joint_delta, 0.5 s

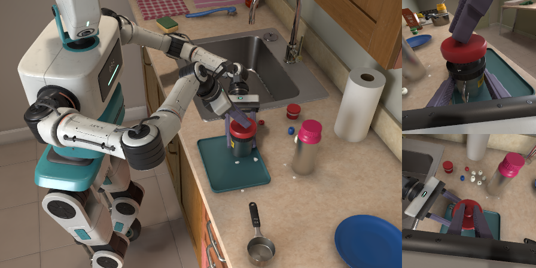R joints 102 25 -95 107 -114 68 64, 543 9 148, 57 26 -78, 42 -91 1, 22. L joints 48 36 -52 86 -73 53 -59, 541 15 41, 15 -89 -44, -99 -17 1, 68. Torso joints 385. Base. Camera 557 -1013 1049, -10 72 -69, 99 15 0

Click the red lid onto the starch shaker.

R480489485515443492544478 L500500500501500500501491 B500500500
